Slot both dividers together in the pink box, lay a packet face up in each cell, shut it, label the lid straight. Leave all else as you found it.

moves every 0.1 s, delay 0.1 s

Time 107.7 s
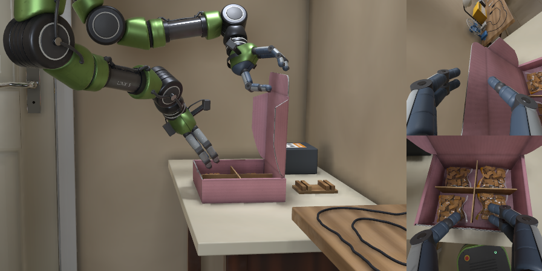C508 R506570632556582514524500403049t500467645i512533646m488533646e425499545 L548519639560535428445583495050t500534646i512467646m488467646e439488665

R498516500 L502527500500500500500
R496515500 L498524499501500489500
R494511500 L494516499503500476500
R495506499 L487509499504499466500
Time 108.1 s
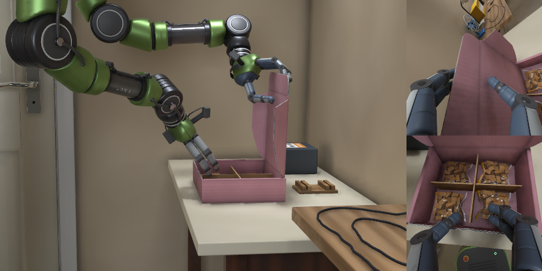C508 R506575632555582514525500403049t500467645i512533646m488533646e426499546 L550527640560535428446584495050t500534646i512467646m488467646e440487665

L480505498504499462500
L476506498504499460500
L476507498504499459500i500503500
L478511498504499458500i500504500
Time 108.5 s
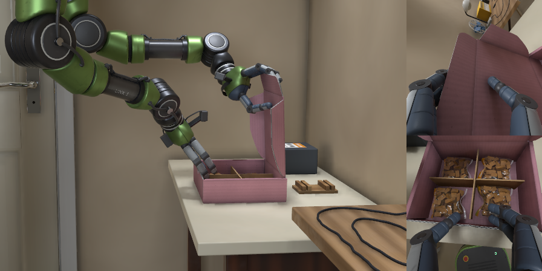C508 R505577632556582515525500403049t500467645i512533646m488533646e426499546 L545529639570511429482598498051t500534645i512464647m488467646e425494663

Rt500499501 L479514498504499458500t500501500
L480519498504499460500i500504499
Rm500500501 L481523499504499463500t500503500i500505499
L482528499504498468500t500505501i500506499
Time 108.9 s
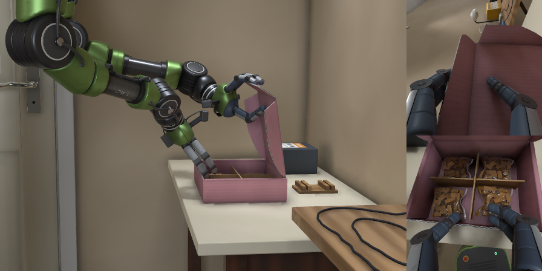C508 R505577632555582514525500403050t500466646i512533646m488533646e426499546 L538532638567481429528596501048t500531645i512464647m488467646e415497661

L485532500504498473500t500508502i500507499
L489527501503498480500t500509502i500509498
L494517501t500509502i500510498
Li500511498m500502500
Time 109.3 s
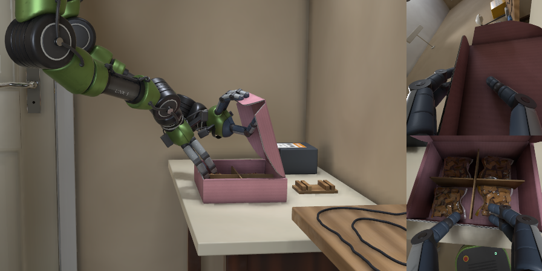C508 R505577632555582514525500403050t500466646i512533646m488534647e426499546 L532541638559463428557582504051t500532645i512462647m488465647e422495663

Rm500499499 Lt500501500i500505499m500501500
Rt500499499 Lt500495499i500503499m500503500
Lt500494499
R499500500 L499500500t500495499i500503499
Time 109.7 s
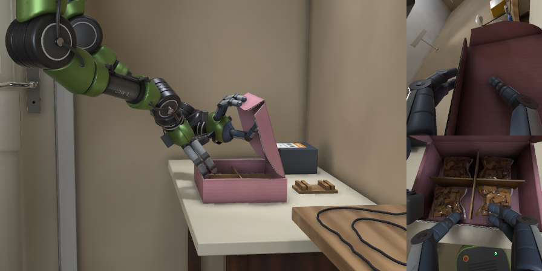C508 R505577632555582514525500403050t500466646i512533646m488533647e426499546 L532543638558461429560580505054t500535646i512463647m488464647e424494663

hold
Lt500503500i500506500
Li500507500m500505500
L499498499500500501500i500508500
L504489499499501507500i500509499m500506499
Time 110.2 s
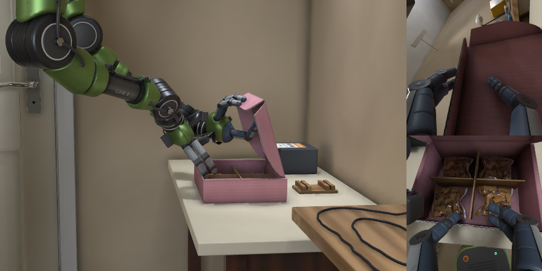C508 R505577632555582514525500403050t500466645i512533646m488533646e426499546 L532543638558461428560580505053t500533645i512463647m488464647e424494663

Rt500500501 L507479500499501514500i500509499m500506499
L501472500498500516500i500508499m500506499
Rm500500501 L489470499499499515500i500507499m500503499
L475473498499499510500i500506499m500499500
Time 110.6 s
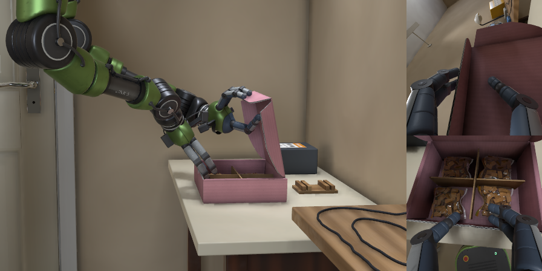C508 R505577632555582514525500403050t500466646i512533646m488533646e426499546 L533537638563469429549587504048t500534645i512467647m488470646e417497662

R499498500 L466478498499500507500t500496500i500503499m500502500
R500489500 L467485505496501512500t500497500
R503479498499499499500t500496500i500504501m500504500 L474490514493502521500t500497500i500501500m500503500
R510473489496492498500 L485495523489501531500t500499500i500500501m500500501
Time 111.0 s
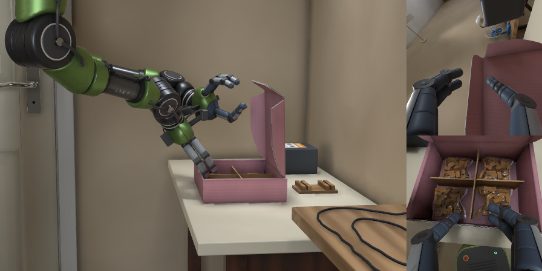C508 R505575632555582515526500403050t500466646i512533646m488533647e426499546 L523530638566475429537593502043t500531645i512472646m488471646e402499658

R516473477492483497500i500504500 L494499528487499537500t500497499i500502500m500501500
R524475464487472495500 L499501529486496540500t500498500i500500501
R528475454484464493500 L501500528485493541500t500497500i500502500m500503500
R532474447483460491500 L500499526485490540500t500501500i500499500m500500501
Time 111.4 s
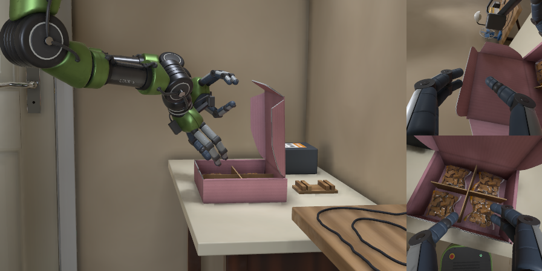C508 R511566624555582518545489411058t500462646i512537647m488537647e423499545 L521530648574495433496599488040t500529645i512472647m488472646e400499659

R533473444483459489500 L500499525484487540500t500501500m500499500
R534471444484460486500 L500499524484484538500i500499500m500499500
R535469446485460484500 L500500525484481537500
R537467452485460483500 L501500525484479535500
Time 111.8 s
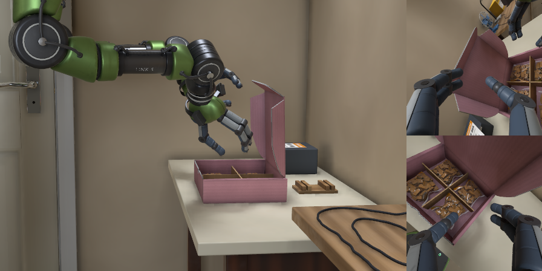C508 R522557606555578529577467445058t500462646i512537646m488537647e424499550 L522531657580520443456584467040t500529645i512472646m488472647e404499661

R539467460485460482500 L502501525483476533500
R542468473484460483500 L504503525482474531500
R544470487483460483500 L506505524482472530500
R545472501482459485500 L509506522482471528500
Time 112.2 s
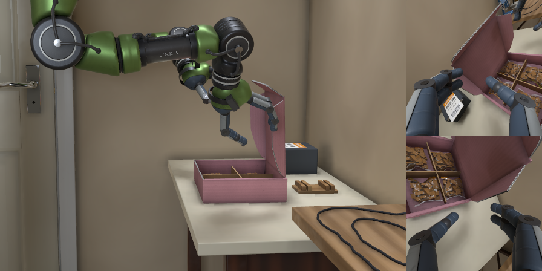C508 R535546594553573542583445491058t500462646i512537646m488537647e433500553 L523532665582542460442554439040t500529645i512472646m488472647e408498663

R545474512482459486500 L512508520482470527500
R543477519483461488500 L516509516482468525500
R538480521485465490500 L519511512481468524500
R525486515490476494500 L521511507483468521500
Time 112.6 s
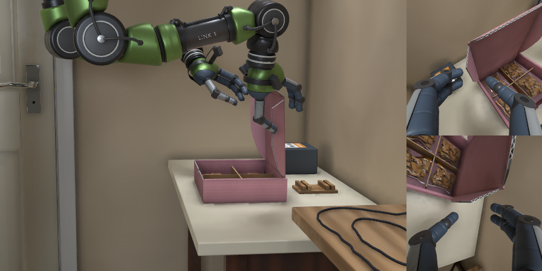C508 R550538598543575551566436539058t500462646i512537646m488537647e452497557 L528535672576561478457523413040t500529645i512472646m488472647e413497665

R512492508 L520510504485471518500
L514506502490480512500
hold
L501500500498496502500
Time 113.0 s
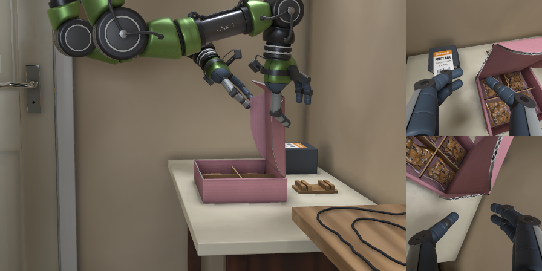C508 R555536601537577552556437553058t500462646i512537646m488537647e461495560 L534539674568573489483501402040t500529645i512472646m488472647e418496666

hold
hold
hold
R497500501500501499500i500499500m500500499 L501501497501500497500
R496501503 L503501494501501495500
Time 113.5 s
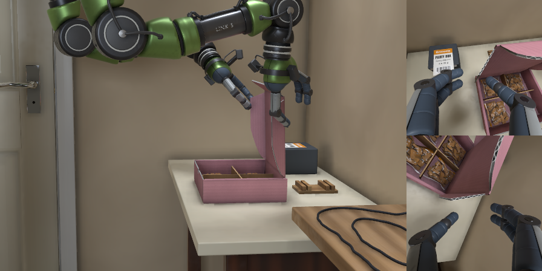C508 R555536601538577552556437553058t500462646i512537646m488537647e461495560 L534539674567573490485500401040t500529645i512472646m488472647e418496666

R495501508 L509501488
R497500512 L515499484
R498499514 L518499483
R498499513t500501499 L518499484500498500500
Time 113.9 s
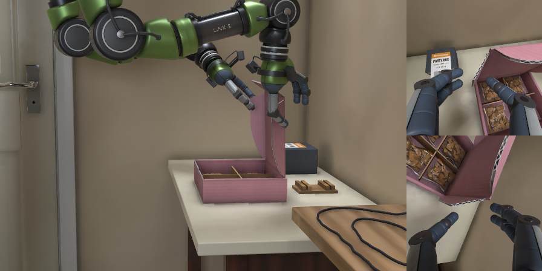C508 R554536603539576552556436552057t500462646i512537647m488537646e460495561 L537539671570570490484502401040t500529645i512472646m488472647e419496665

R495500511t500504499i500497500m500497500 L510500486500488500500
R491500509t500501500i500499500m500500501 L502499489499478500500
R489500507m500499500 L496499489498473500500
R488499507 L494498489498473499500
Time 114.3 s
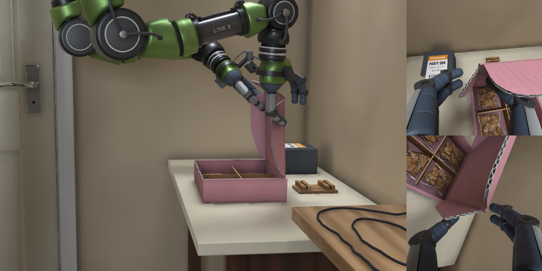C508 R553537607539577551556436552054t500464645i512535647m488536647e459495562 L542540666571571500499501400040t500529645i512472646m488472647e417497662

R489500508 L495498488499477499500
R490501509 L496499488499480499500t500500501
R491501509 L496500488499485498500
R492501509500500500500 L495501489499490497500m500502499
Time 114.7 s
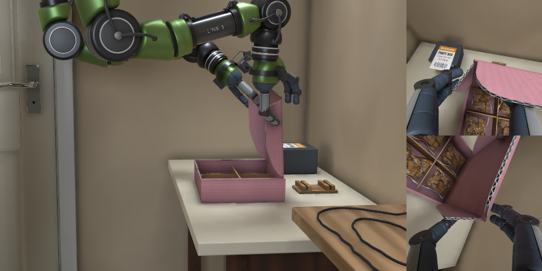C508 R549537609539576551556436553055t500463646i512535647m488535646e457496562 L540539663569570518525500403039t500527645i512472646m488470647e411498659

L495500492500494497500m500503499
R495500504 Lt500504501m500504499
hold
Lt500504501m500505499
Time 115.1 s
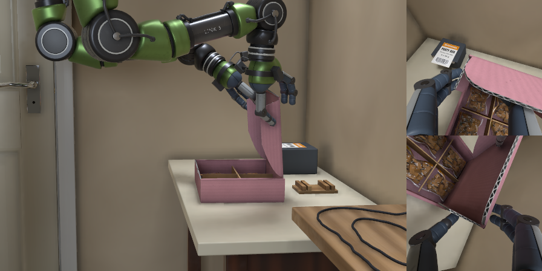C508 R548537611539577551556436553055t500463646i512535647m488535646e456496562 L539539661569569523532499405039t500527645i512472646m488469647e408498658

Lt500504501m500506499
Lt500505501
Lm500507498
Lt500505500
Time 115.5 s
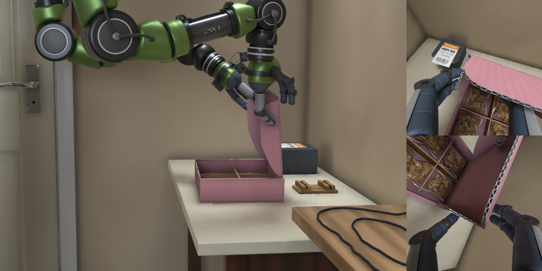C508 R548537611539577551556436553055t500463645i512535647m488535646e456496562 L539539661569569523533499405040t500528646i512472646m488470647e408498658

hold
Lm500506499
L500499499
R495500502500502500500t500502500i500498500m500499500 L498500498500501498500
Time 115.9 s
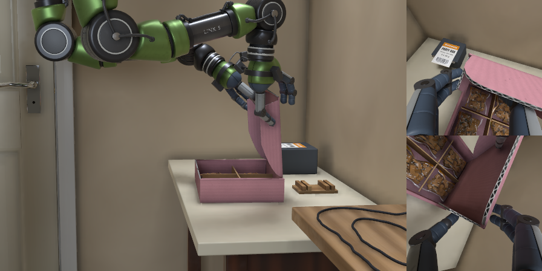C508 R548537611539577551556436553055t500463645i512535647m488535646e456496562 L539540661569569523533499405041t500530645i512472646m488471646e408498658

R488502502500503500500t500504500i500497500m500498500 L494501498500503495500
R481505502501504500500 L488503497500503491500
R478507501m500498500 L483505497500502488500
R477508500 L480507497501501486500t500502500
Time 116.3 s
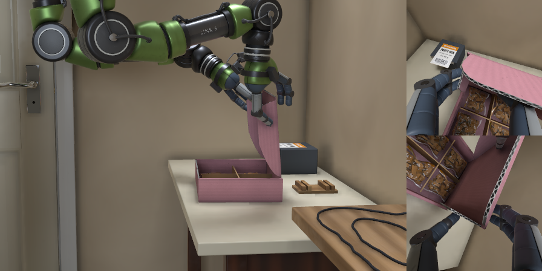C508 R545538611540577550557437552051t500466645i512533647m488534646e453497561 L538540660573565521530497405042t500530645i512472646m488472647e405499658

R478510500 L479508498501501485500t500501500m500504499
R479511499 L478510498501500484500t500497499i500502499
R480512499 L479511499501500484500i500502500m500503500
R481512498500500500500 L479513499501500484500t500496500
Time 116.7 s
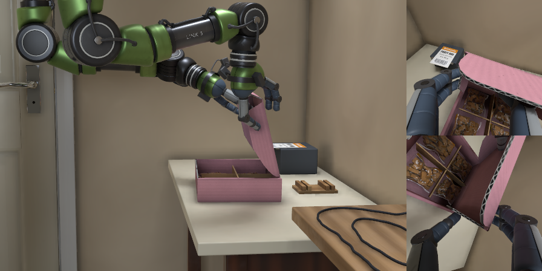C508 R538541611541577550558436551049t500467645i512533647m488533646e447498559 L532542660583552521529493404042t500531645i512472646m488471647e396500657

R482512499 L479514499501500484500t500498500i500502500
R482513499 L480514499501500484500t500501501i500499500m500501499
R483514499t500503500i500497500m500497500 L481514499502500483500i500499500
R483515498 L482515500502500483500m500502499
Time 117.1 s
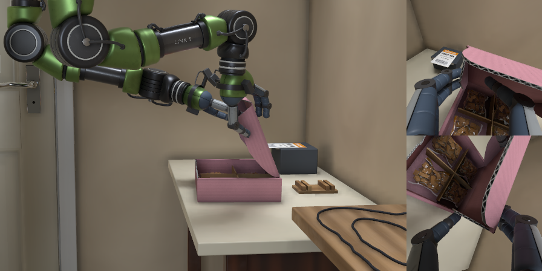C508 R532545611541577550558436551049t500467645i512533647m488533646e441499557 L526546659591536521527489404039t500528645i512472646m488471647e389499656

R484515498 L482516500502500483500
R485516498 L483516501501500484500m500504499
R486517498t500503500i500496500m500497500 L484516501501500484500i500501500
R488515497 L487514502502500485500m500505499
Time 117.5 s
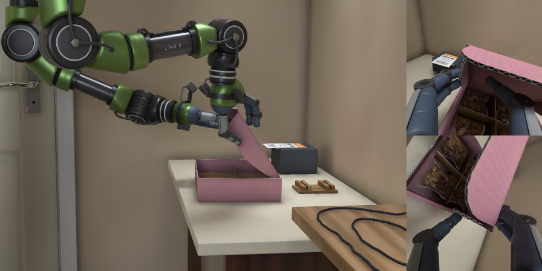C508 R527550610541577550558436551044t500469645i512531647m488531646e436499555 L520551659596518521524485404041t500529646i512471647m488470647e388499656

R491512495i500496500m500497500 L490511504502501488500
R495508494t500502500i500495499m500497500 L494506505502501492500m500505500
R497504494t500502499 L496502505502502496500m500505500
L498500503502501499500
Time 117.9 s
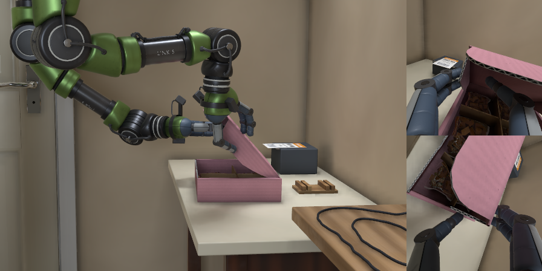C508 R524554609541577550558436551040t500472645i512531647m488528646e433500554 L517555660598504520521484403040t500529646i512472647m488471647e393500657

Rt500501500 Lm500505499
R499500498i500495499m500501500
hold
hold
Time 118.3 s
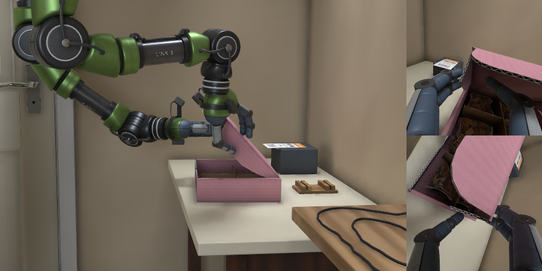C508 R524555608541577550558436551039t500472645i512531647m488526646e433500553 L516555661598503519520485403040t500529646i512472647m488472647e394500657

Rt500499500i500496500
Lm500503499
hold
hold
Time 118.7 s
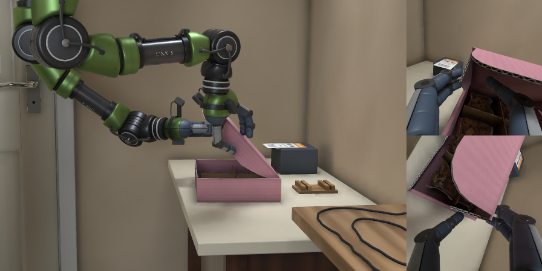C508 R524555608541577550558436551040t500472645i512531647m488527646e433500553 L516555661598503520520485403040t500529646i512472647m488473647e394500657

hold
Ri500496499
hold
hold
Rt500501500
Ri500496499
Rm500499500 Lm500503500
hold
Lm500502500
hold
hold
Rm500501500 Lm500503499
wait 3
L485498499
L471497498m500502499
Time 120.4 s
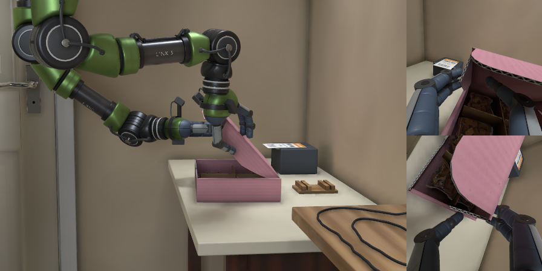C508 R524555608541577550558436551040t500472645i512531647m488527646e433500553 L516555661598503519520485403040t500529646i512472647m488472647e394500657

Rm500499500 L455497498501501500500
Ri500496500 L446496498503502500500
L440495498507504502500m500500501
R498500500i500497500 L440495497511506504500t500496500i500504500m500503501
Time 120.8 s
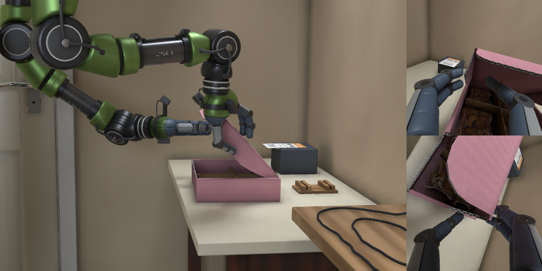C508 R524555608541577550558436551039t500472645i512530647m488527646e433500553 L504554661598503518519486403039t500529646i512472647m488474646e382499654

R494503500500502500500m500501500 L454495493519508509500t500495500i500505500m500504501
R489508499500504500500 L472495488526509514500t500495500i500505500
R487513499t500499500 L490495484532510518500i500502500m500502500
R488516499 L500495483535511520500t500496499i500503499m500503499
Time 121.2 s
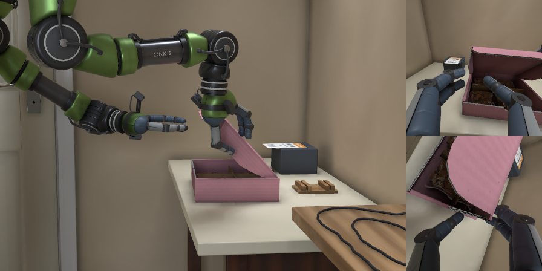C508 R523556608542577549559436550039t500472645i512530647m488527646e432500553 L488553659599509511511506401031t500525646i512476646m488477647e367495647

R491518499 L506494483537513520500t500499500i500501500m500501500
R492519499i500497499 L509494483537515520500
R494519500i500496499 L509494483537517519500
R495518500 L510494483536519518500
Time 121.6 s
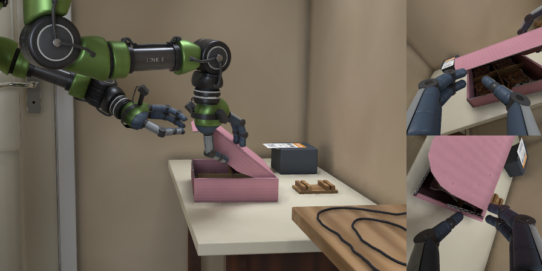C508 R519561608543576549560436548041t500471645i512531647m488527646e429499552 L489552652596528504490546412027t500523645i512478646m488478647e360493650

R497513500i500495500 L509495483535522518500
Ri500494500 L509495484534524517500
L509495484533525516500
Ri500494500 L509495484532527515500
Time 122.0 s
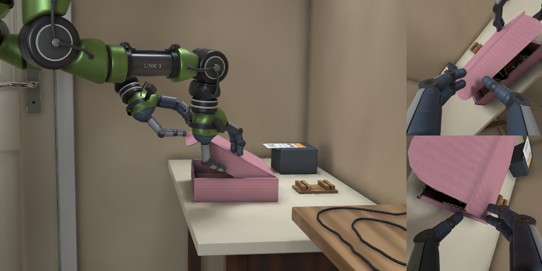C508 R518565608543576549560436548040t500471645i512530647m488527646e429499551 L492551646589546496460572443028t500523646i512478646m488478647e365495656

L510495482531529514500
Ri500494499 L510495482529531513500
L509498483524529511500
L508501486519525509500
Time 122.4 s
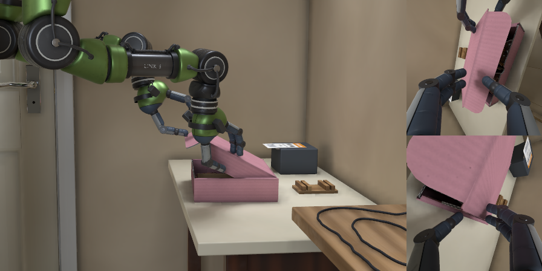C508 R518565608543576549560436548040t500471645i512529647m488527646e429499551 L495550640578562489437577488028t500523646i512478646m488478647e377498659

L508508491512517506500
R499499497 L508514496
R499493490 L507518499
R501485483i500495499 L506519500
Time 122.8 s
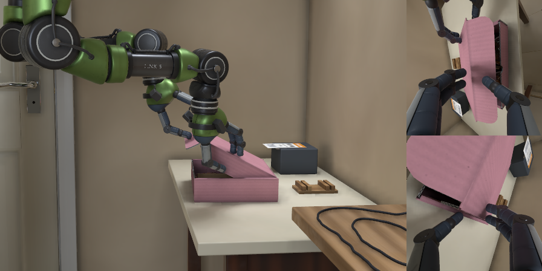C508 R518566608542576549560436548039t500471645i512528646m488527646e429499551 L498552636569570483431571517028t500523645i512478646m488478647e386499658

R509478485i500497500 L504514500t500501500
R520476493500501499500i500502500
R534479511500503499500i500504501 L501502499
R544485527501506500500 Lt500502501
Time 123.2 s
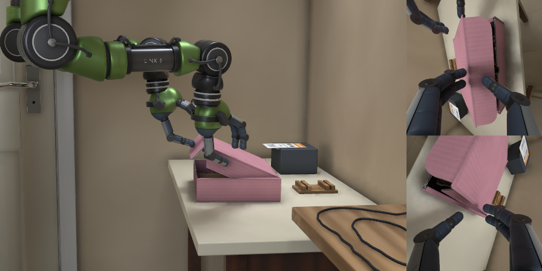C508 R522559603543576548560436548038t500471645i512525646m488527646e431500552 L499557636569571483431571517027t500522645i512478646m488478647e388499658

R548494540504512503500
R548503547507517506500 Lt500502501
R543512551510523509500
R539517552512526512500
